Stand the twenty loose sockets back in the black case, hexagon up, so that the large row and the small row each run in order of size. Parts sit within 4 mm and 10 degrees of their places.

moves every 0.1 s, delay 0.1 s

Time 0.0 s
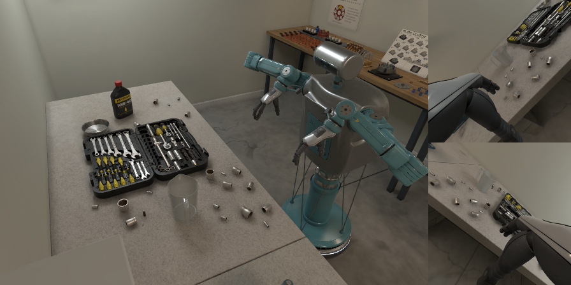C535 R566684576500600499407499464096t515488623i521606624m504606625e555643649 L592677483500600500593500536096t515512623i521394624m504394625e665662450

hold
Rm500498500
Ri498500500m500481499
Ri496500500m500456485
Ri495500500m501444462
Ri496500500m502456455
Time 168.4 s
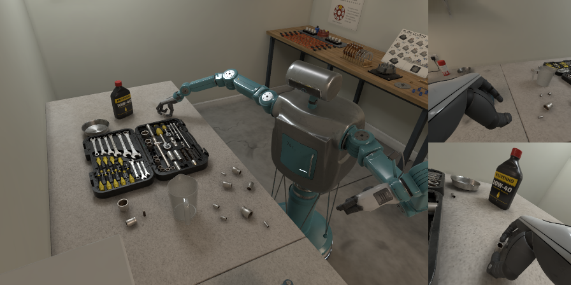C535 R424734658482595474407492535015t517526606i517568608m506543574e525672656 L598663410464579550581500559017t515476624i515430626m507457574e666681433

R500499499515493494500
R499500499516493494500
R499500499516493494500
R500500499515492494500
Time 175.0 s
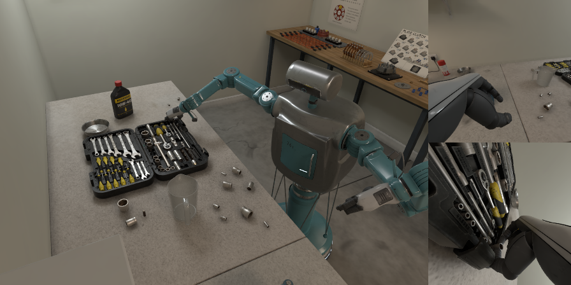C535 R442725633485580558402496479003t518533606i519557608m507544564e526669657 L598663410464579550581500559017t515476624i515430626m507457574e666681433

R500500500494500499500
R500500501491500498500t499502498
R499500502489500498500
R499500503488500498500
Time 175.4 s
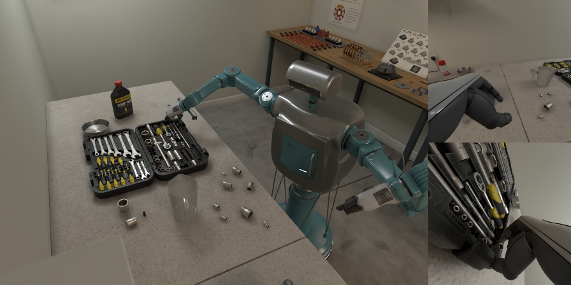C535 R442726633487587548402496480002t518533606i519557608m507544564e528668658 L598663410464579550581500559017t515476624i515430626m507457574e666681433

R499500503487500498500
R500500503486500498500
R500500503487500498500
R499500503490500499500
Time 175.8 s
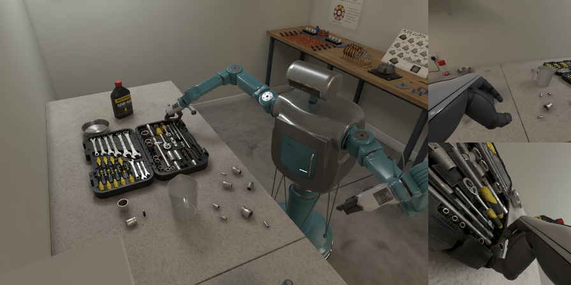C535 R442726633490595531402496481002t518533606i519557608m507544564e531666660 L598663410464579550581500559017t515476624i515430626m507457574e666681433

R499500502494500499500
hold
R500499501499500500500
hold
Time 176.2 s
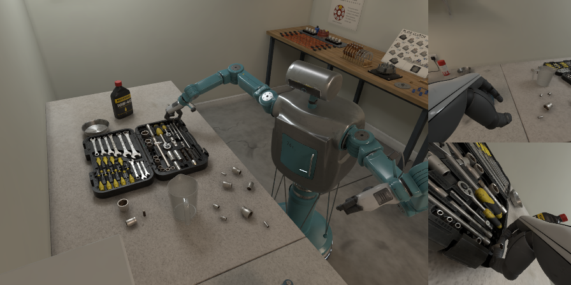C535 R442726634491596525402495481002t518533606i519557608m507544564e532665661 L598663410464579550581500559017t515476624i515430626m507457574e666681433

hold
hold
Rt500501500i501497499
Rt500500501i500499500
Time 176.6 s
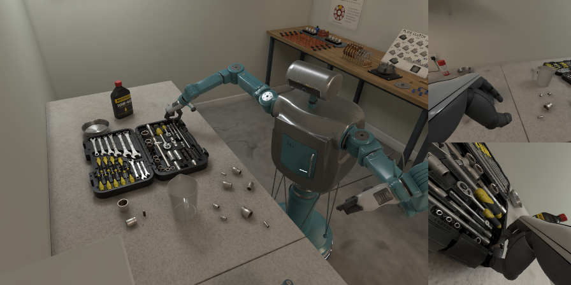C535 R442726634490596525402495481002t518533606i519557609m507544564e532665661 L598663410464579550581500559017t515476624i515430626m507457574e666681433

Rt500499500i500501500
Rt500498500i500502500
Rt500497499i500502499
Ri500502499
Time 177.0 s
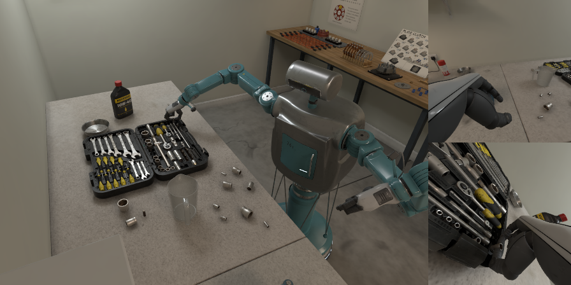C535 R442726634490596525402495481006t518531607i519559609m507544564e532665661 L598663410464579550581500559017t515476624i515430626m507457574e666681433

hold
Rt500501500i499503500m500499504
Rt500502500i499502500m500499507
Rm500499507
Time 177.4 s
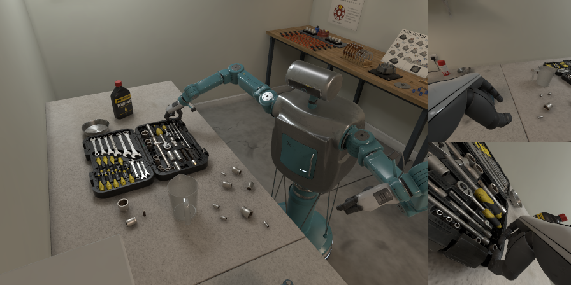C535 R442726634490596525402495481007t518531606i518562608m507543568e532665661 L598663410464579550581500559017t515476624i515430626m507457574e666681433

Rm500500506
Rm500500502
Rm500500502
R500499499
R501491497m500500502
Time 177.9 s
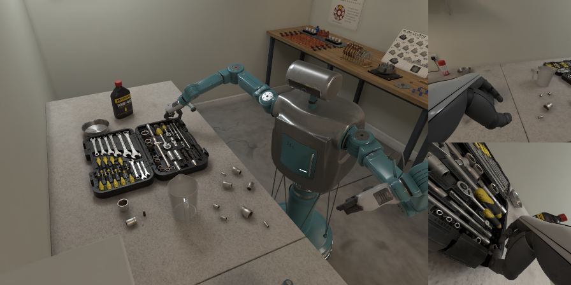C535 R442726634490596525402495481006t518532606i518563608m507543573e532665661 L598663410464579550581500559017t515476624i515430626m507457574e666681433

R501481493500500499500e501502501
R501475484499500498500e497505499
R500476472498499497500t500497500i500502499
R500483459498499496500t499493500i499506499
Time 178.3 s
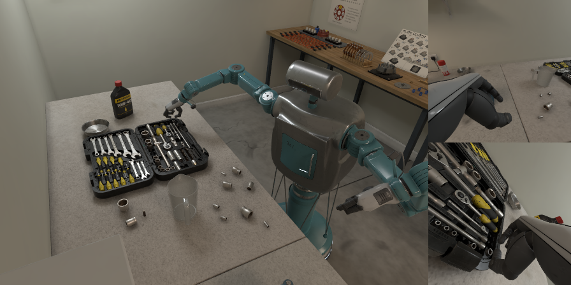C535 R442718629492597524402497481006t518532606i518563608m507543574e531667660 L598663410464579550581500559017t515476624i515430626m507457574e666681433

R501491450497499495500
R504496446496498494500
R506497445495497494500t500499500
R510498446496495495500
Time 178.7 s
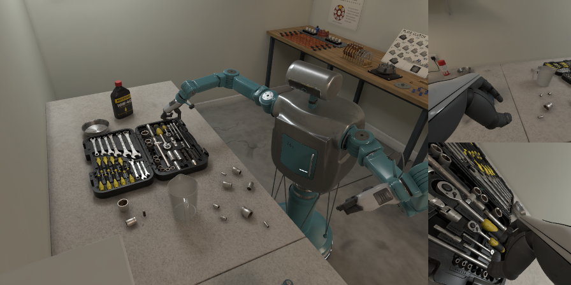C535 R444715608499598519402503479016t517525606i517568607m507543574e520673652 L598663410464579550581500559017t515476624i515430626m507457574e666681433

R514498447497493496500
R518498448498492497500
R522498449499491497500
R525498450500490498500
